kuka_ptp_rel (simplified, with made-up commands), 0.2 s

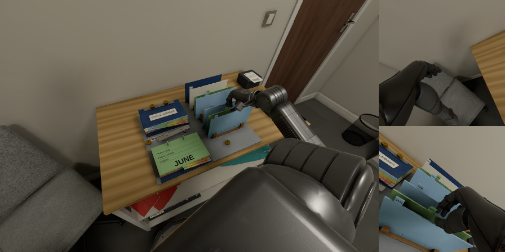R joints -28 41 42 119 47 -61 7, 342 -525 172, 24 -6 -97, 94 -24 24, 7, tips 15 36 125, 24 58 126, 6 58 126, -10 40 66, -22 39 59. L joints 86 34 -50 97 58 -106 47, 524 172 441, 0 0 -100, -100 0 0, 96, tips 15 12 123, 21 -106 124, 4 -106 125, -13 -107 122, -28 -104 102. Torso joints 375. Base. Head -38 50. Camera 52 -49 662, 50 -40 -77, -62 -79 0

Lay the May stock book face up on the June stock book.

R: PTP_REL {A1 -0.10, A2 -0.73, A3 -0.70, A4 -0.69, A5 -0.45, A6 1.16, A7 -0.69}
